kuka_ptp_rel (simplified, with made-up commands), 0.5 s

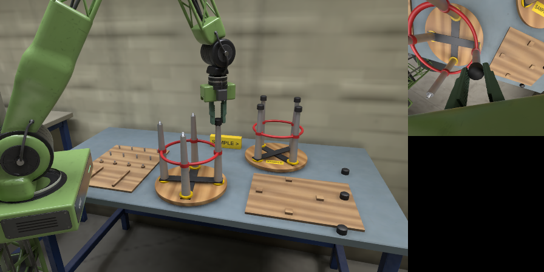R joints -14 26 128 0 26 98, 631 138 253, 0 0 -100, 100 9 0, 29. Torso joints 655. Base. Camera 361 -764 584, 22 90 -37, 97 -24 -2

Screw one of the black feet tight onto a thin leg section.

PTP_REL {A1 -0.02, A2 0.02, A3 0.00, A4 -0.14, A5 -0.06, A6 44.03}
GRIP(0.4)
